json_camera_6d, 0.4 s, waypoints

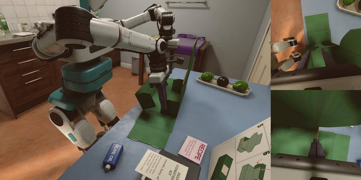R 126 71 683, 20 90 39, -41 43 -80, 2. L 162 -105 856, 6 89 44, 90 14 -40, 50. Base. Camera 438, 1 -88 -48
{"right": {"position": [0.126, 0.071, 0.683], "rotation": [0.892, -0.002, -0.451, -0.406, 0.434, -0.804], "gripper": 0.002}, "left": {"position": [0.162, -0.105, 0.856], "rotation": [0.423, -0.424, 0.801, 0.904, 0.141, -0.403], "gripper": 0.050}, "base": [0.000, 0.000, 0.000]}

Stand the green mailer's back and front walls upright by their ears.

{"right": {"position": [0.125, 0.077, 0.687], "rotation": [0.900, 0.012, -0.436, -0.397, 0.437, -0.807], "gripper": 0.000}, "left": {"position": [0.188, -0.081, 0.858], "rotation": [0.418, -0.430, 0.801, 0.908, 0.173, -0.381], "gripper": 0.054}, "base": [0.000, 0.000, 0.000]}
